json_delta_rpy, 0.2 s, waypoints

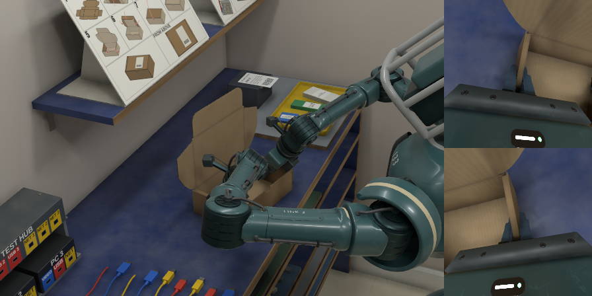R 537 -40 844, 57 2 -82, 2 -100 -1, 9. L 528 185 863, 57 1 -82, 4 -100 2, 9. Base. Camera -375 1180 1851, 56 -64 -52, -77 -64 -4

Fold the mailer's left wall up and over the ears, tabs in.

{"right": {"position": {"x": 0.2, "y": -1.5, "z": -13.9}, "rotation": {"roll": -0.3, "pitch": -0.3, "yaw": -0.1}, "grip": 0.00}, "left": {"position": {"x": 2.3, "y": 3.5, "z": 3.0}, "rotation": {"roll": 0.4, "pitch": 0.2, "yaw": 0.5}, "grip": 0.04}}
